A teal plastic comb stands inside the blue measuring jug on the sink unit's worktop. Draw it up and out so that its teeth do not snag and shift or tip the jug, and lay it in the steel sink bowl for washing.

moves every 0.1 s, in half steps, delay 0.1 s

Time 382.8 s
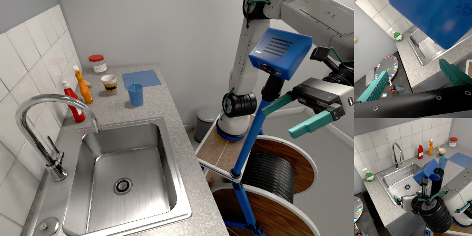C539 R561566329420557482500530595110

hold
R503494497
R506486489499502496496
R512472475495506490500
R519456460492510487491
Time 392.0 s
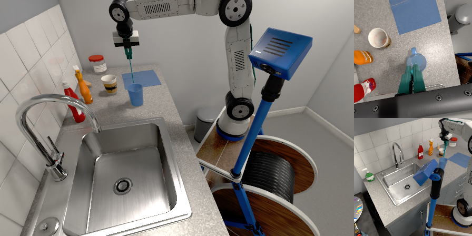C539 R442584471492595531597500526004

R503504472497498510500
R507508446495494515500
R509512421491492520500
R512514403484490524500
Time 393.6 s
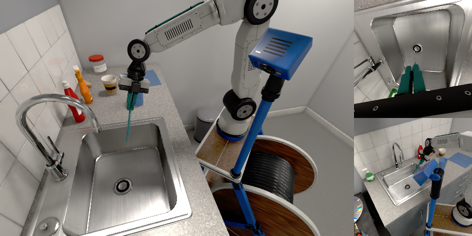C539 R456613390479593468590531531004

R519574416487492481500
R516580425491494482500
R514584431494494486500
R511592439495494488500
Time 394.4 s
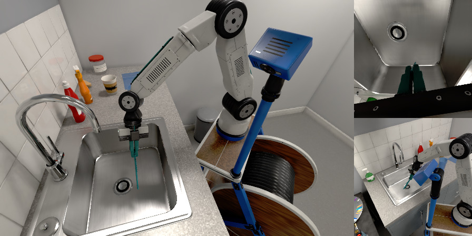C539 R460649363500592460592516536004

R495598482499500504500
R492586491499502508500
R489572501502502513500
R489562509504502514500
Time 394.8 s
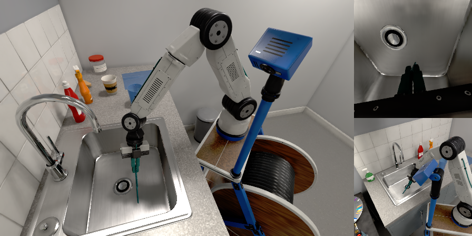C539 R459670360496592460592519535004

R490556511504504514507
R488554511506504514500
R490552511508502513500
R490550511510502514500
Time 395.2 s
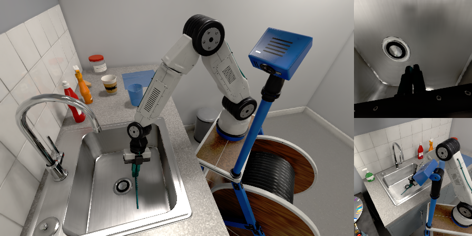C539 R456682362485592463590528533005

R490548511510502514500
R493540510507502511500
R495532509506502506500
R498518506505502504500
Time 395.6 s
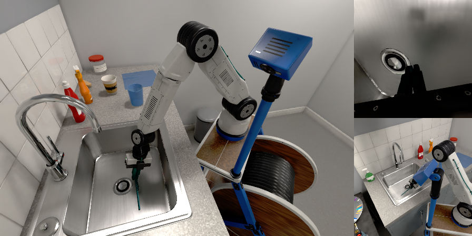C539 R454691364477592468588534534005

hold
hold
hold
R500500500502498501517
hold
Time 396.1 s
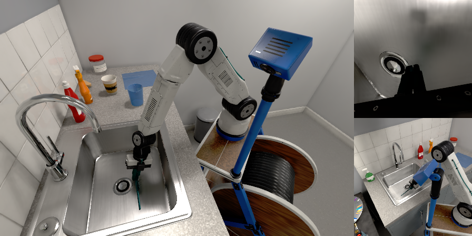C539 R454693365476592470588534534005

hold
hold
hold
hold
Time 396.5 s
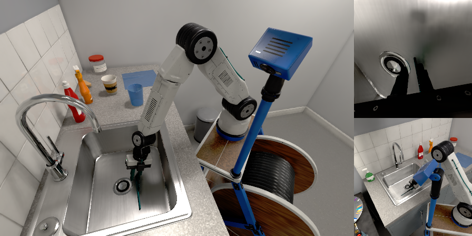C539 R454693365476592470588534534022

R501494503500500500506
R503486503
R503470505498500499514
R506452506
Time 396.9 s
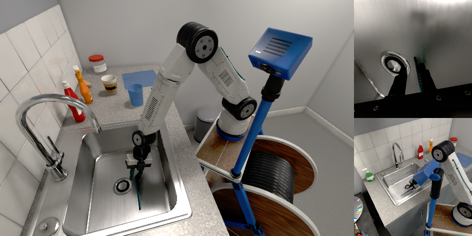C539 R454691365476592470588534534028

R510434509496500494512
R511422510492498487500
R513414513489496482508
R515410513491496482500
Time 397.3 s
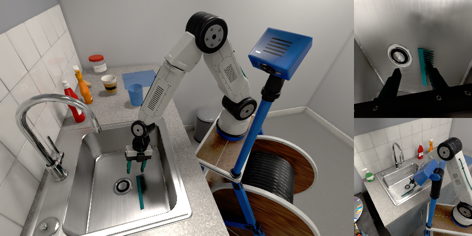C539 R456677367480592466589531534054

R516408516495496488505
R517406520501498498500
R518408523506500508500
R519410525512500516500
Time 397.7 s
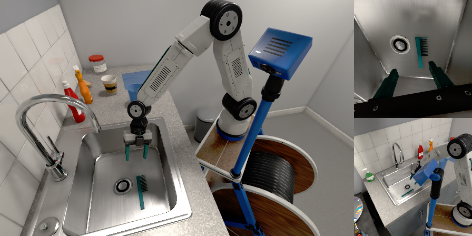C539 R460657371488592463590526534067

R517418524515502519503
R514430523517502518500
R511450518517502514500
R509468511510500507500
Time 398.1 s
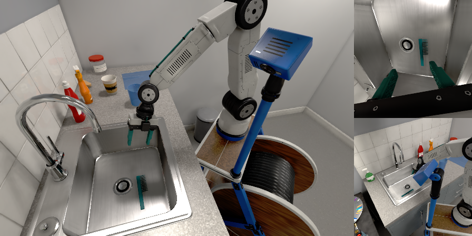C539 R463639376475593473587534537070

R504482506505500504500
hold
R500498500
hold
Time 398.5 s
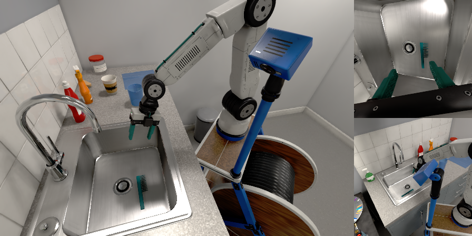C539 R465634378472593478585535538070

hold
hold
hold
hold
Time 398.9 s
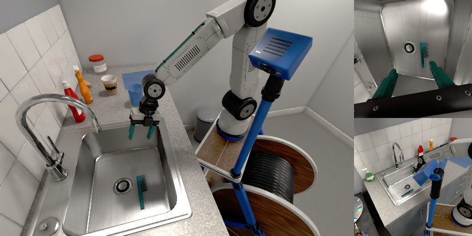C539 R465634378472593478585535538070

hold
hold
hold
hold
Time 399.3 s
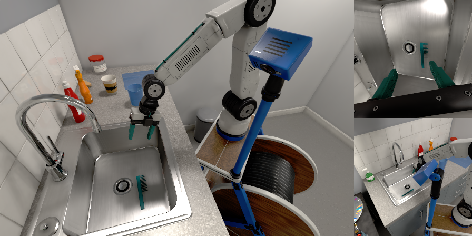C539 R465634378472593478585535538070

done
